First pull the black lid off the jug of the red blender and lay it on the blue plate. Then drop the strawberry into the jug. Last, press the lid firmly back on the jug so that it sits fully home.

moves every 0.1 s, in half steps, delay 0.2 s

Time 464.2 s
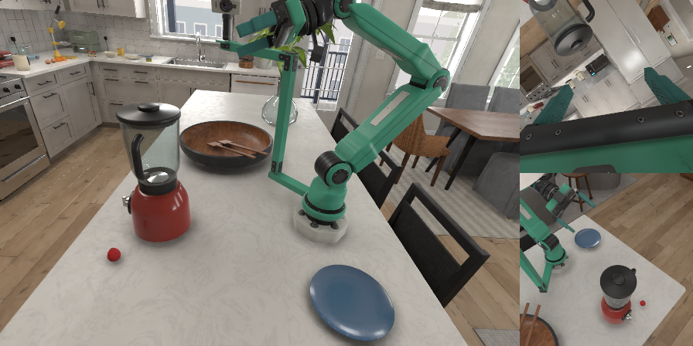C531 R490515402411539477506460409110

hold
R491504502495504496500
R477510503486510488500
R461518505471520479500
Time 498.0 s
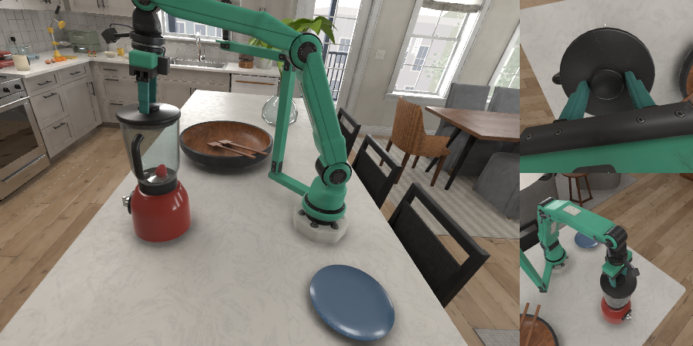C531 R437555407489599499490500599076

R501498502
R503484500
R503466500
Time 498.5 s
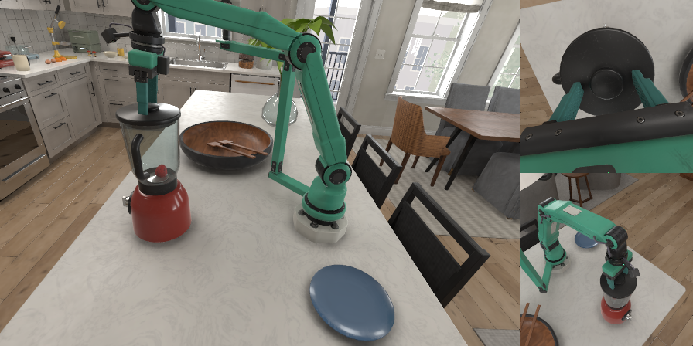C531 R437554407489599499490500599076

R522410503498500524500
R530406502497500532500
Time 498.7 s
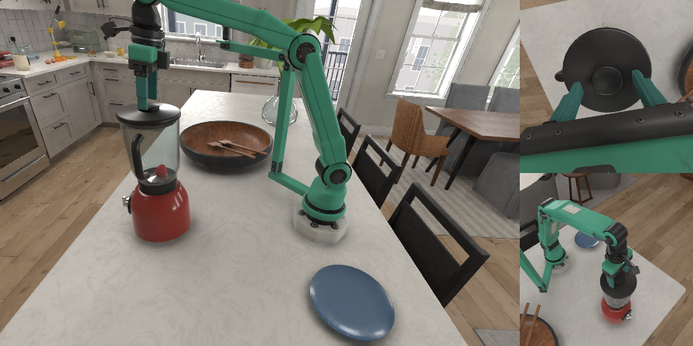C531 R438550407488599499490500599076

R532412503495500536500
R532420503495500536500
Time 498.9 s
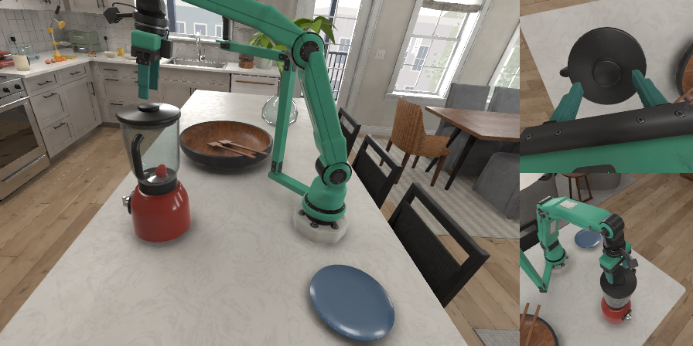C531 R439542407481598498490500599076

R527434502496500531500
R520450503497500522500
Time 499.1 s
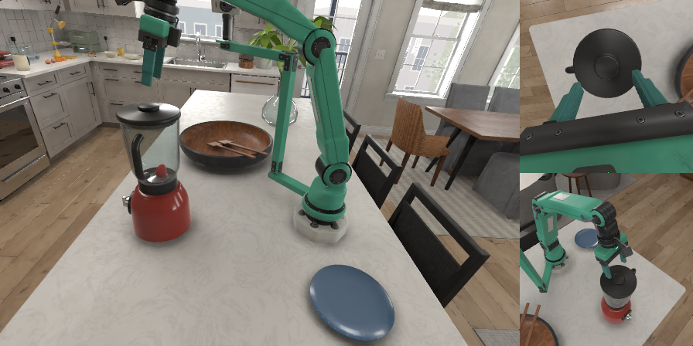C531 R442535408471596497490500599076

R514470502498500514500
hold
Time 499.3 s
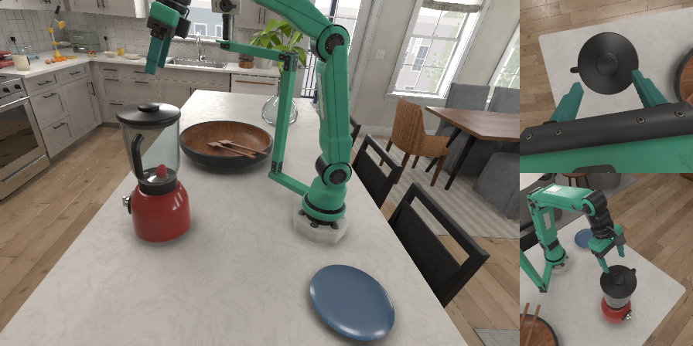C531 R444530408463593496490500599076

R503494500
hold
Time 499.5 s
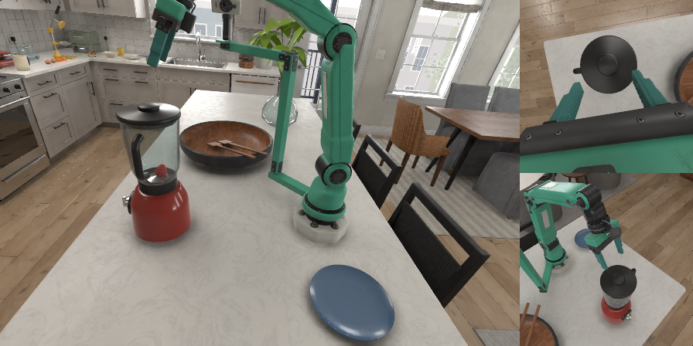C531 R445528408460591496490500599076

hold
hold
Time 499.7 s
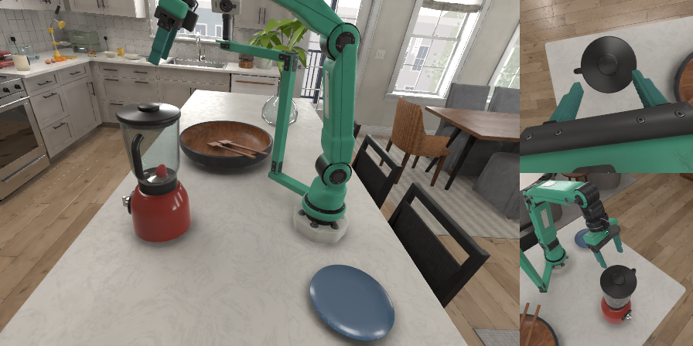C531 R445527408459591496490500599076

hold
hold
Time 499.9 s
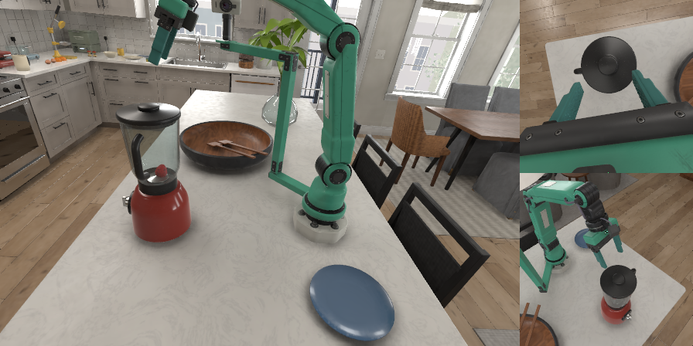C531 R445527408459591496490500599076

hold
hold
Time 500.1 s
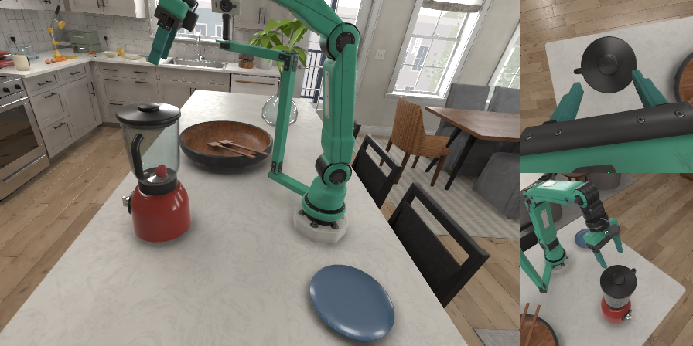C531 R445527408459591496490500599076

hold
hold
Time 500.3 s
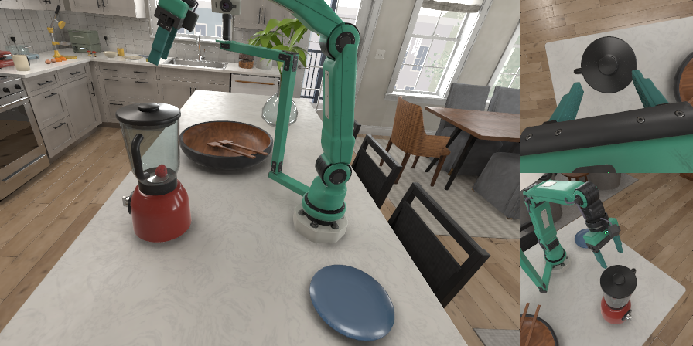C531 R445527408459591496490500599076

hold
hold
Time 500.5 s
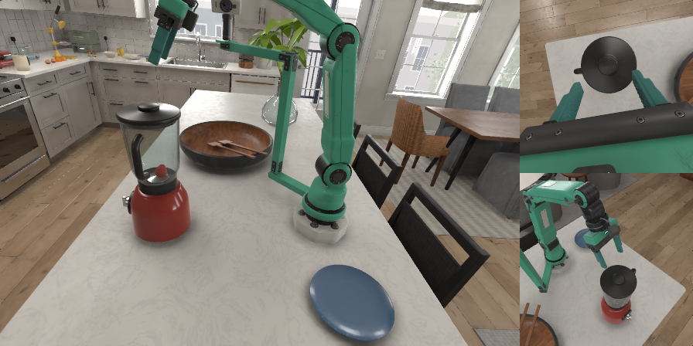C531 R445527408459591496490500599076

done
